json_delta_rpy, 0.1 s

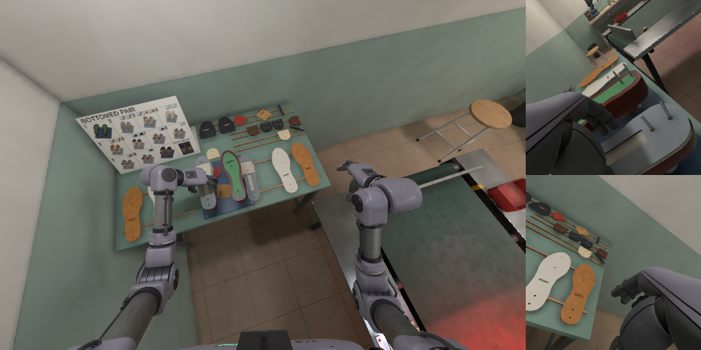R 430 -310 1056, 0 -1 -100, 100 0 0, 96, tips 15 -12 123, 26 105 124, 5 106 125, -16 106 122, -40 102 103. L 482 243 918, 2 -2 -100, -31 95 -2, 75, tips 15 -2 124, 25 -91 126, 5 -92 126, -12 -41 62, -27 -39 56. Base. Camera 218 -2 1652, 39 -2 -92, -4 -100 0

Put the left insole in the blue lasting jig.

{"left": {"position": {"x": -0.1, "y": 0.0, "z": 7.5}, "grip": 0.74, "thumb": {"thumb_x": -0.1, "thumb_y": -1.0, "thumb_z": -0.1}, "middle": {"middle_x": 0.0, "middle_y": 1.7, "middle_z": -0.1}, "little": {"little_x": 0.2, "little_y": 0.5, "little_z": 1.8}}}
